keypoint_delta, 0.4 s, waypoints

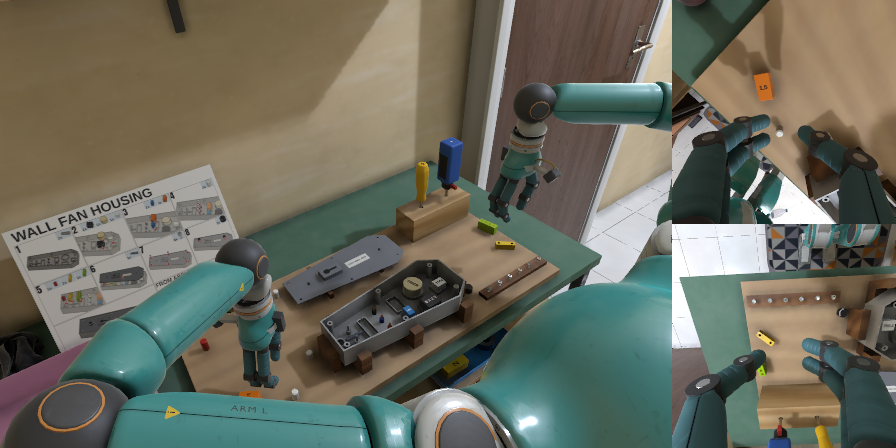R 337 563 761, -1 100 0, -85 -1 -53, 39, tips 0 -29 145, 12 28 147, -12 28 147. L -160 636 447, 1 100 -2, 17 2 98, 30, tips 0 24 145, 12 -23 146, -12 -23 146. Base. Camera 736, -5 60 80, 100 7 0

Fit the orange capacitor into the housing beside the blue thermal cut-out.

R500500500502501501494499497t500501500i500499500m500500500 L462520478489501504508500494t500500500i500500500m500500500 B499500500
